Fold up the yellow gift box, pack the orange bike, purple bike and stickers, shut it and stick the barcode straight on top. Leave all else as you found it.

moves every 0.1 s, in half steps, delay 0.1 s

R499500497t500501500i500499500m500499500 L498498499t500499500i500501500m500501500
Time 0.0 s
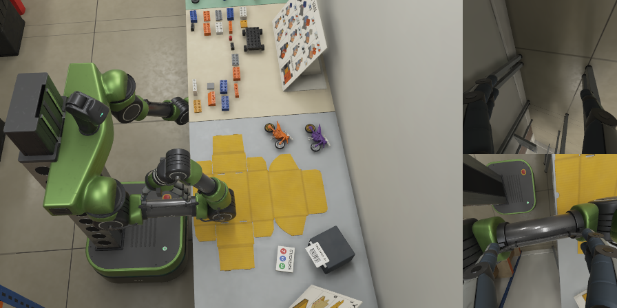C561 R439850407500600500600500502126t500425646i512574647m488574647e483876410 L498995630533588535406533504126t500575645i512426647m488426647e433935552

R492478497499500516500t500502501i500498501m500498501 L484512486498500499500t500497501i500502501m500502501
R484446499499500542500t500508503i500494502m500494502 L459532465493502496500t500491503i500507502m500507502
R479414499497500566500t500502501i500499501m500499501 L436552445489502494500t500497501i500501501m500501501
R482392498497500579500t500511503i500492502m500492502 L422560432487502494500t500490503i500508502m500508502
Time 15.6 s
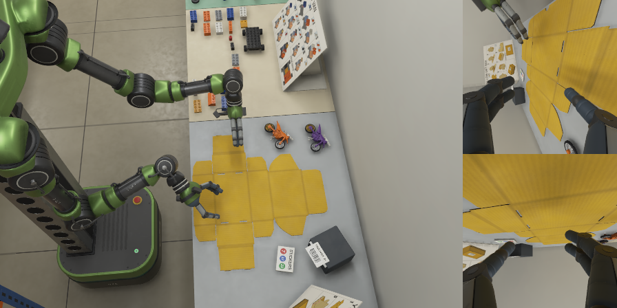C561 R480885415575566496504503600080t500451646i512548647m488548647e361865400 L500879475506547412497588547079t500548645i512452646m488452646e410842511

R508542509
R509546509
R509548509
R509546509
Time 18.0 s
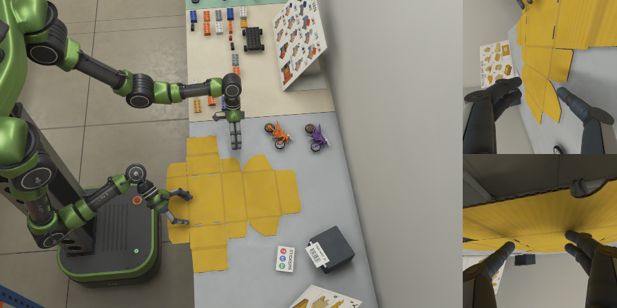C561 R449899415576565496504502600079t500451646i512547646m488548647e338862384 L498888477506547412497588547053t500535645i512464646m488464646e409843512

L495518503t500501500i500501500m500501500
R488504498497500501500
Lt500503501
hold
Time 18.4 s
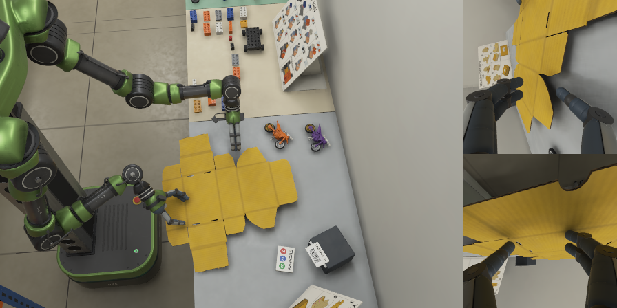C561 R447900415575566496504502600079t500451646i512547646m488548647e337861382 L497891477506547412497588547052t500535645i512466646m488466646e408844512

hold
R496506499 L499498477500498500500
R496508499 L500498456500496500500
L500500437500494500500
R496506499 L499500428500494500500
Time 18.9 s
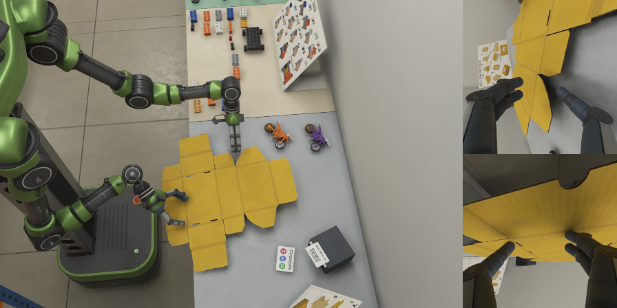C561 R447900415575566496504502600079t500451646i512547646m488548647e337861382 L498891473507547412496588547053t500535646i512466646m488466646e408844510

L499500426500492500500
Ri500500501 L499498426500492500500
L501498429500492500500
R497500501 L500498430499492497500
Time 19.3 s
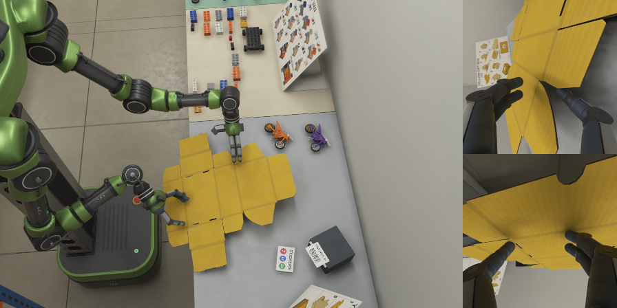C561 R447901415575566496504502600079t500451646i512547647m488548647e337861382 L498891463510547412494588547053t500535646i512466646m488466646e407845506

R503490505 L500498449
R506480508500498500500i500501500
R509476509
R511478510503498499500 L499498497
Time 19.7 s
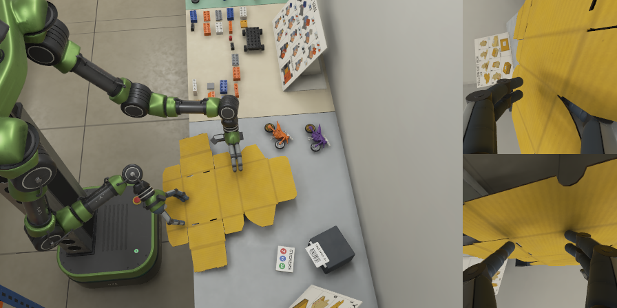C561 R447899416575566496503502600079t500451646i512547647m488548647e338861383 L498891454514547413493588546053t500535646i512466646m488466646e406846503

R520484517504498499500 L498498499500500500500
R531490527507496498500
R540494537507494498500
R546498541509492499500
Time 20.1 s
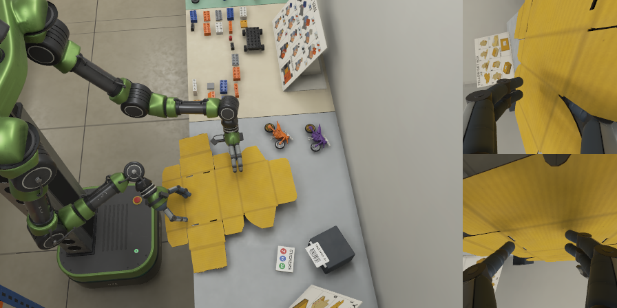C561 R451897419575566499502500600080t500451646i512548647m488548647e341862385 L498891454514547413493588546053t500535646i512466646m488466646e406846503

R549498544509492497500
R547498543509492497500
R540504537508494496500
R532510530507494498500
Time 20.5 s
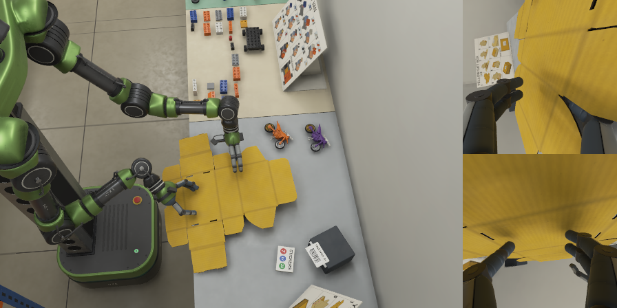C561 R459897426576565505498495600080t500451646i512548647m488548647e347864390 L499891454514547413493588546053t500535646i512466646m488466646e406846503

R523512520
R514510515
R506514508
R503520505
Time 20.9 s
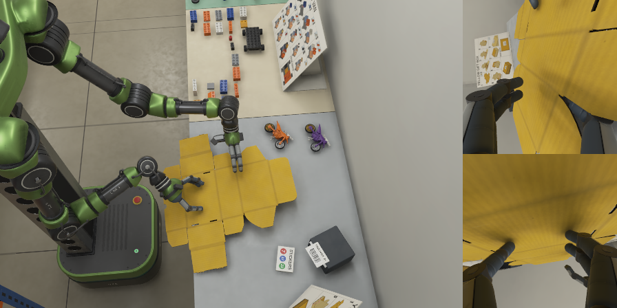C561 R462898429576564508496492600079t500451646i512547647m488548647e349864392 L498891454514547413493588546053t500536646i512466646m488466646e406846503

R501520503t500501500i500501500
hold
Ri500502500
Rt500502500
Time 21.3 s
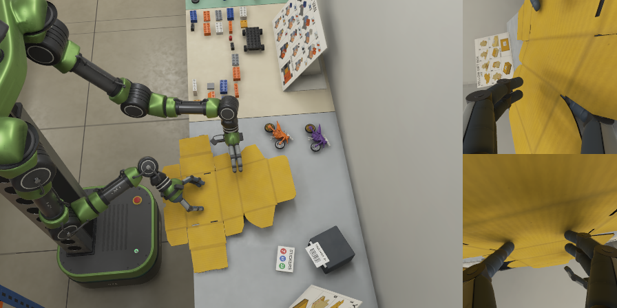C561 R463899430577563509495492600080t500450646i512546646m488548647e349864392 L498891454514547413493588546055t500537646i512466646m488466646e406845503

Rt500503500 Lt500497499
Ri500502500
Rt500503500 L497496501501502498500t500496499
Ri500502501 L491492503497512484500
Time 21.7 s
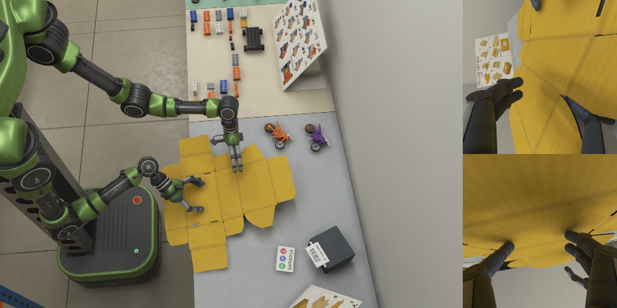C561 R463900429577563508496492600080t500450645i512547646m488548647e349864392 L498891454514547413493589546055t500537645i512466646m488466646e406845503

Rt500503500i500502501 L480488504494524466500
L470482507492534453500t500496500
Rt500504500 L461474508491538446500t500495500
Ri500502501 L455468508489536444500
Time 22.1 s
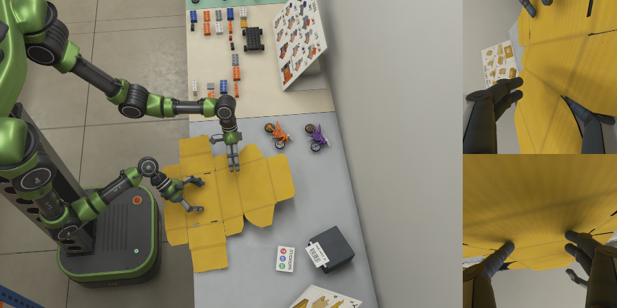C561 R463900430577563509495492600080t500451645i512547646m488548647e349864392 L495889454510542410515589543054t500537645i512466646m488466646e400850504

R498512499499500502500i500502501 L447466508488534441500
L439466507487530439500
Rt500503501 L431468504485526436500
Rt500502501i500501501 L423472502488520435500
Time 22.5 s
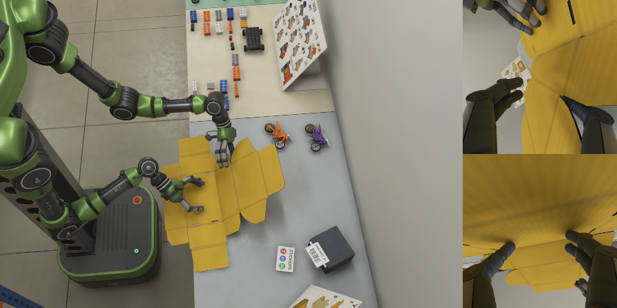C561 R463900430577564509495492600079t500452645i512549646m488548647e349864392 L488884455505534406550581532054t500536646i512466646m488466646e388856507

L418478498492514436500t500495499
R500508500i500500501 L414488492494506435500
Rt500500501i500499501 L411498489498500436500
Rt500499500 L411510489503500435500t500495500
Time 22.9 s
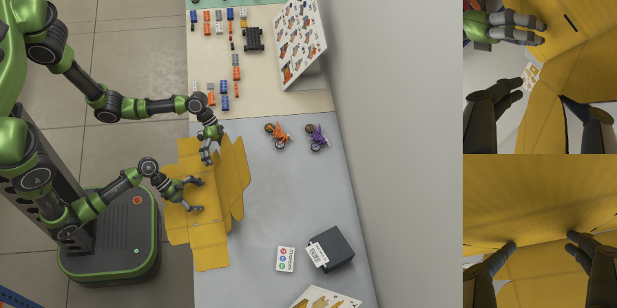C561 R463900430576564509495492600078t500453646i512550647m488548647e349864392 L476881455509528404578558524053t500535645i512466646m488466646e368863507

Ri500498501 L415522490505504434500
L422532493508512433500
Rt500499500i500498501 L436536496509514442500t500497500
Ri500497500 L475516500504504476500
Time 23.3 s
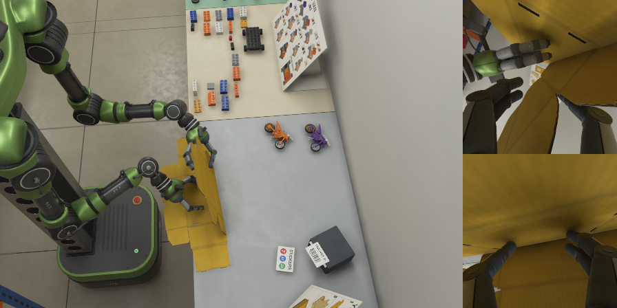C561 R463900430577564509495492600078t500453646i512549647m488548647e349864392 L464883453515526405592530523051t500534646i512466646m488466646e354865508

Rt500498500 L516492501496494518500
Ri500497500 L551476504491488552500t500498499
Ri500496500 L573472508492490569500t500499499
R499508497 L589480511494492576500t500500499
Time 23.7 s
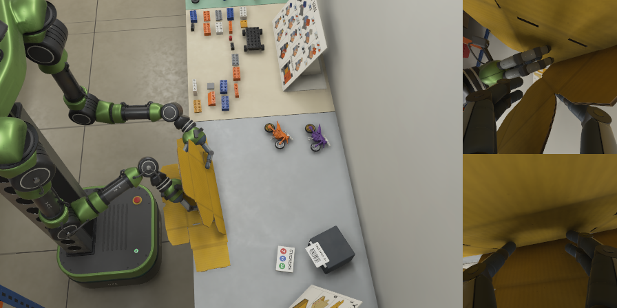C561 R463900430577564509495492600079t500452646i512549647m488548647e349864392 L465883453515526405591533523050t500533645i512466646m488466646e357864508

Rt500498500 L597488511499494578500t500501500
Ri500496500 L598502510504492577500
L589510511509490575500t500502501
Rt500498500 L568514531509488562500
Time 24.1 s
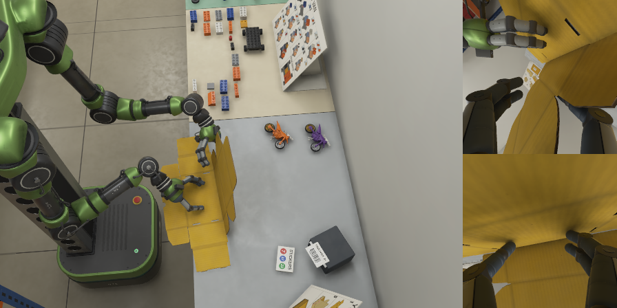C561 R463900430577564509495492600079t500452646i512549646m488548647e349864392 L480882455507529404569568525051t500534645i512466646m488466646e381859507

Ri500495501 L544512553508488545500
Rt500497500 L521508549506492527500
L508504532
Ri500495500
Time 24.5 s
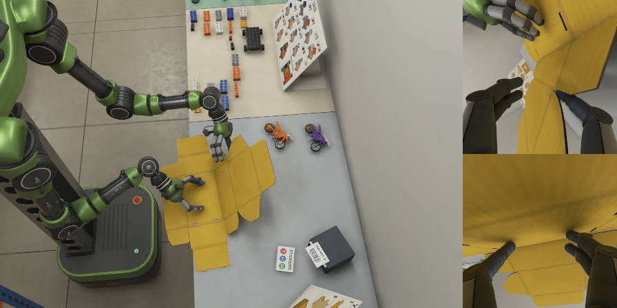C561 R463900430577564509495492600079t500452646i512549647m488548647e349864392 L487884461505533406549581531053t500535646i512466646m488466646e389856508

hold
Ri500495500
hold
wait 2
L487512508520508515500
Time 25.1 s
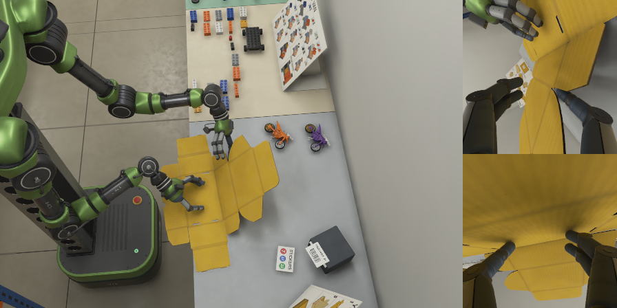C561 R463900430577564509495492600079t500451646i512548646m488548647e349864392 L487884463504534406547582532053t500535646i512466646m488466646e391855509

Rt500498499 L475526517538518532500
Ri500494500 L469536523553524543500
L465536524556524546500
Rt500498500 L453512516545514536500
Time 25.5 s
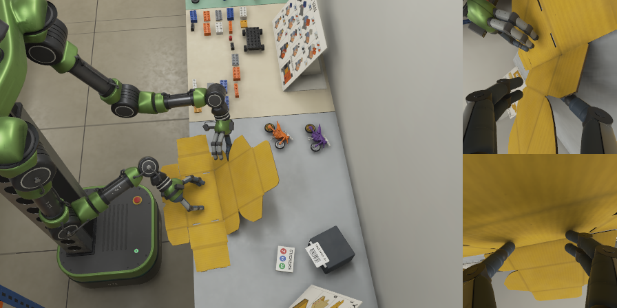C561 R463900430577564510495492599080t500451645i512548646m488548647e349864392 L484889466490550414537582544053t500535646i512466646m488466646e398851507

Ri500494501 L442486502529500520500
L436470483516484508500
L437466468511470499500
L446470453509456497500
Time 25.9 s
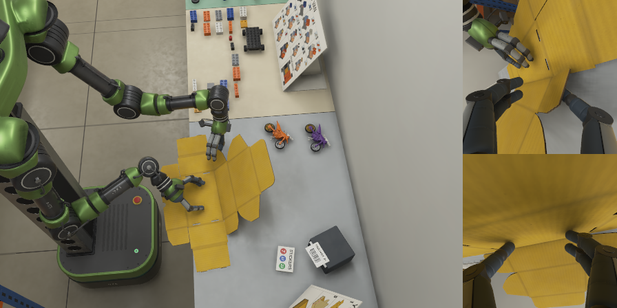C561 R463900430577564510495491599080t500451645i512548647m488548647e349864392 L475888466484562423527577557053t500536646i512466646m488466646e393854505

Rt500499501 L460476442511446497500
L479484436511436497500t500498499
L495492433513430500500
L510500434511426499500
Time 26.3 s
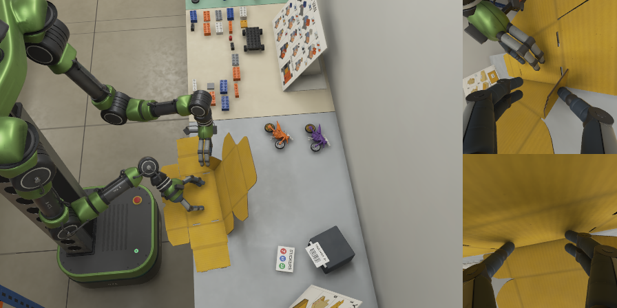C561 R463900430577564509495492600080t500450646i512547647m488548647e349864392 L470885457508567426509573568054t500537646i512466646m488466646e382859501

L520508435508426501500
L528518440504426499500t500498500
Rt500499500i500495500 L535526446502428501500t500498500
Rt500500499 L534526461500442500500
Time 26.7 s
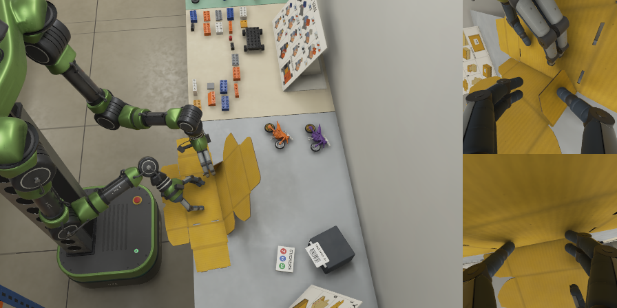C561 R463900430577564509495492600080t500451646i512547647m488548647e349864392 L474886448535571439481570569053t500536645i512466646m488466646e380859497

Rt500500499 L530524474500458500500
Rt500501500 L525520483500470500500
Rt500500501 L516514491500482500500
L493494508500510500500
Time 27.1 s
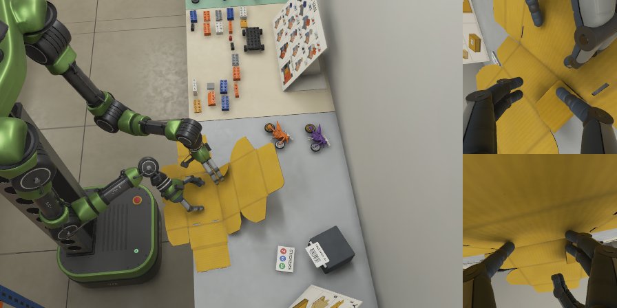C561 R463900430577564509495491599080t500451645i512548646m488548647e349864392 L479890443549571449464569563052t500534645i512466646m488466646e382858494

L467472529498544499500t500500501
L454464548498568499500
L455466559496582499500t500501501
L463478568492584497500
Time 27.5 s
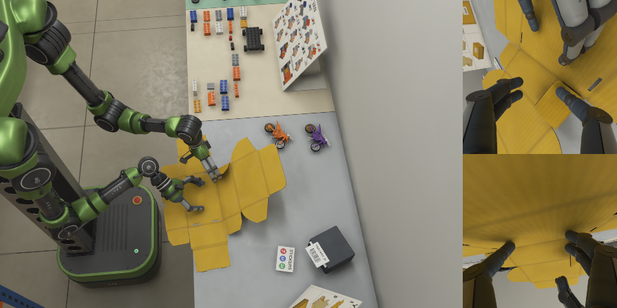C561 R463900430577564509495492600079t500451646i512548647m488548647e349864392 L475887448536571439479570568052t500534646i512466646m488466646e380859498

L473486567490582499500t500501500
Rt500501500 L483494551492560499500
L490496530
Ri500495501
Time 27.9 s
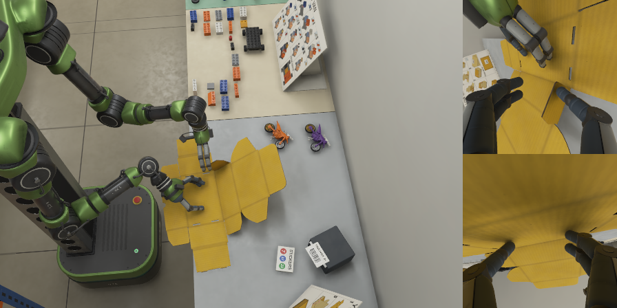C561 R463900430577564509495492600079t500451646i512547646m488548647e349864392 L470885457509567427507573568053t500535646i512466646m488466646e383858502

hold
hold
hold
Rt500501499
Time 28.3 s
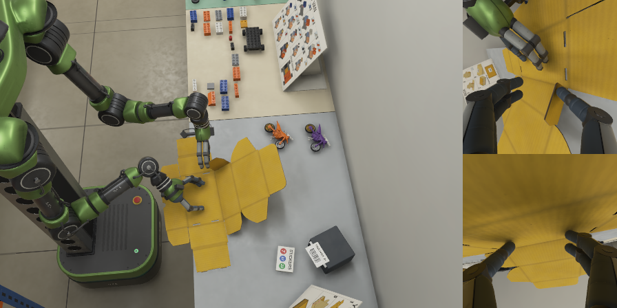C561 R463900430577564509495492600079t500451646i512548647m488548647e349864392 L469884457507567426510573567053t500536646i512466646m488466646e383858502

hold
hold
Ri500496500 L501500498
hold
Rt500500501
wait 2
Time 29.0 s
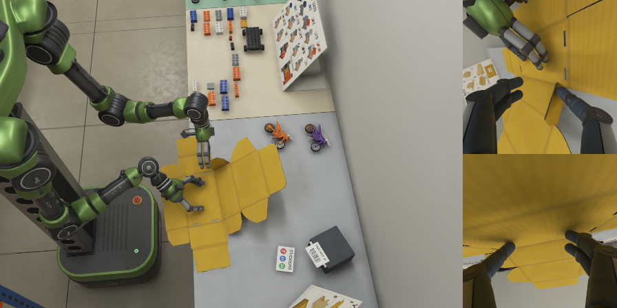C561 R463900430577564509495491600079t500452645i512547647m488548647e349864392 L470884457507567426510573567053t500536646i512466646m488466646e383858502

R502488494496496511500 L453502501489486503500
R509472492492490523500 L407504501477472505500
R517468487487484540500 L369504501468460508500
R522474486485478552500i500501500 L355502500463456509500
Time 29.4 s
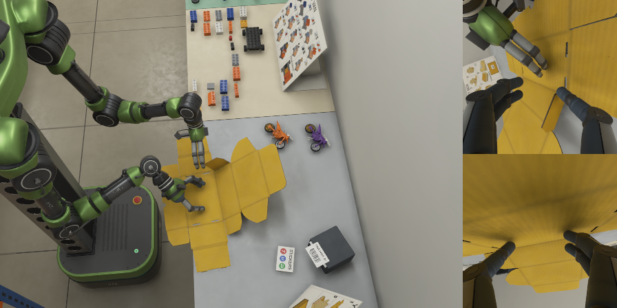C561 R464898429569572510492494599077t500451646i512544647m488548647e352865394 L459885457515560422501579561053t500536646i512466646m488466646e370862505

R527486484482476561500i500503500 L349502498461454510500
R529494482480474565500 L350504494461452510500
R531496483480472567500 L358510478458448511500
R529498482482472566500 L369516463458444511500
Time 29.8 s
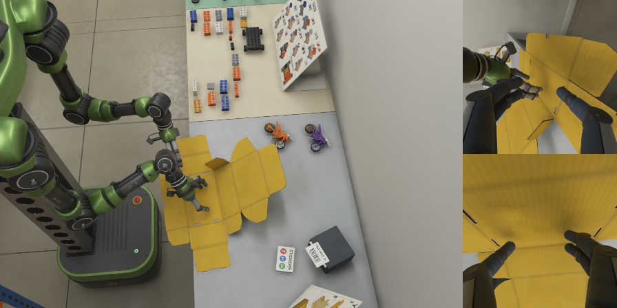C561 R468897426540591509479500598078t500451646i512547647m488548647e366864402 L436886456534544417483590541053t500536646i512466646m488466646e338864510

R523500487487478551500 L399516462465454509500
R516502491490484537500 L430516468474464508500
R511510491490488528500 L445524463478468508500
R513516492490488528500 L448538453478468508500
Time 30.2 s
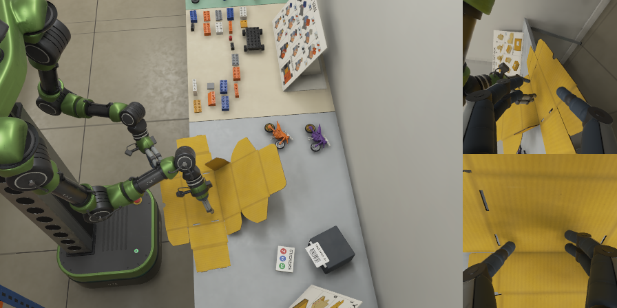C561 R471897425517598505470500595079t500451646i512547647m488548647e377862406 L424888450550534420472594522053t500536646i512466646m488466646e321860517

R510520495492490523500 L460568444481474506500
R505522497 L483588444
L514570458493492502500
L540536475
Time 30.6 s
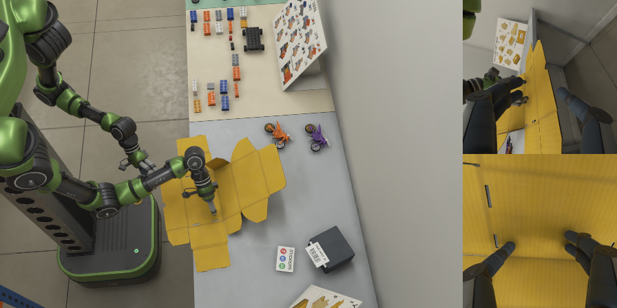C561 R472900424505600502465500594079t500451646i512547646m488548647e384860408 L420898442559528425467594509053t500536646i512466646m488466646e318857526

Ri500501500 L559506488
L563492494
L549490498
R498506499
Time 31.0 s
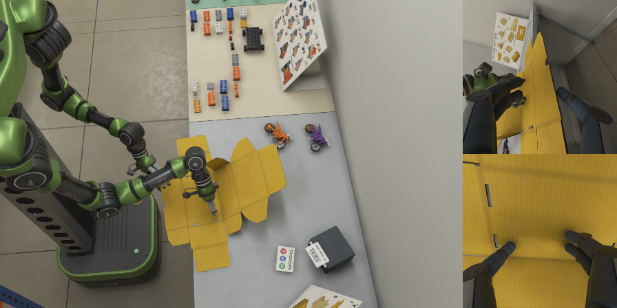C561 R472901424505600502465500594078t500452646i512548646m488548647e384860408 L429900440560527425467594508053t500536646i512466646m488466646e326861521

Rt500499500
hold
Ri500501501
hold
L498496499
L498474499
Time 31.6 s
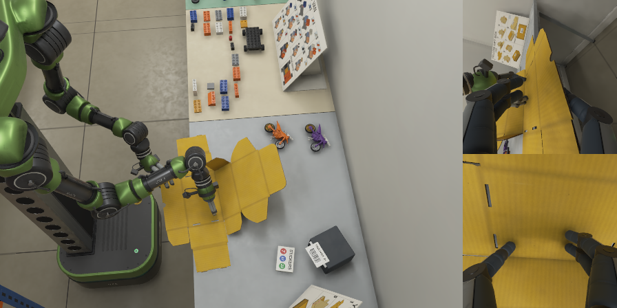C561 R472901424505600502465499594079t500452646i512547646m488548647e384860408 L431899440560528425467594508053t500536646i512466646m488466646e327861520

Ri500501501 L499450502
L508432503
L518424504
L532426506t500496499
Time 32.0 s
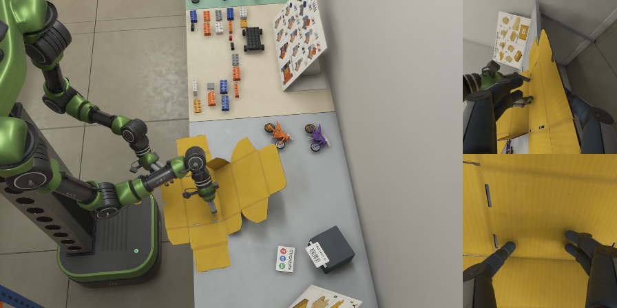C561 R472900424504600503465499593079t500451646i512548646m488548647e385860408 L431892440560528425467594508057t500539646i512466646m488466646e327861519

L546432509
L560442510t500493498
L570452511t500492499
Ri500500502 L576468513t500492499
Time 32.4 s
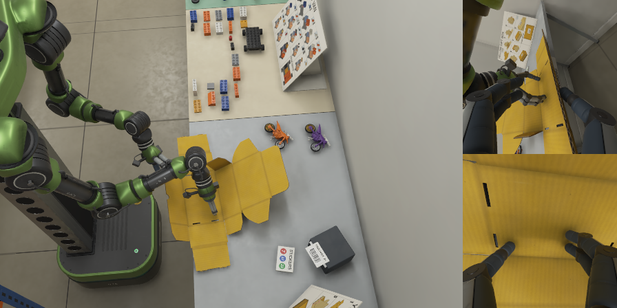C561 R473900424504600504465498594079t500451646i512548646m488548647e385860408 L437883441560528425466594508057t500539646i512466646m488466646e331863516

L578482513t500492499
Ri500500502 L580498514t500492499
L572508511t500492499
Rt500501500i500501500 L527504503t500495500
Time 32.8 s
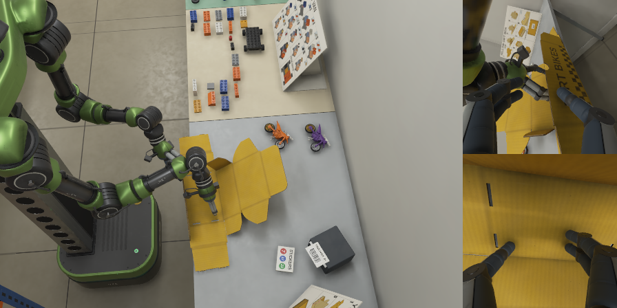C561 R473900424505600503465499594080t500451646i512548647m488548647e385860408 L450880444560528425466594508052t500534645i512466646m488466646e343864510

R494508498498500499500t500505500i500498500m500497500 L476494496
Rt500508500i500495500m500494500 L432494488
Rt500509500m500494500 L414502486t500500501
Rt500505500m500497500 L413516496t500502501
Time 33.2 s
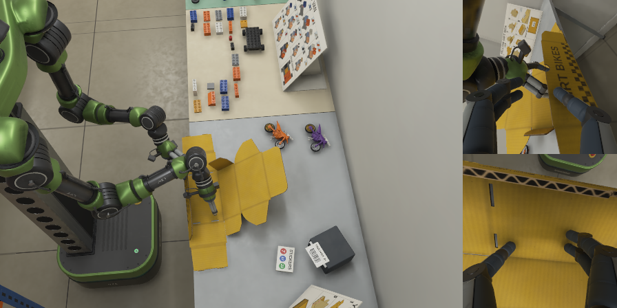C561 R473900424505600503465499594077t500453645i512549647m488545647e385860408 L449880444560528425467594508048t500530645i512466646m488466646e341864511

Rt500501500i500496500m500501500 L423524514t500503501
Rt500498500i500497500m500502500 L441522544t500503500
Ri500498500m500503500 L460514563t500503500
Rt500497500 L477506556
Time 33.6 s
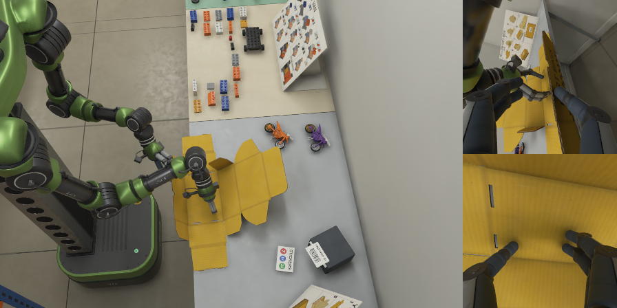C561 R472901424505600503465499594072t500456645i512548647m488543647e385860408 L436883445560528425467594508050t500533646i512466646m488466646e329862516

Ri500499500m500502500 Lt500502500
Rt500497500 L496500513
hold
Rm500501500
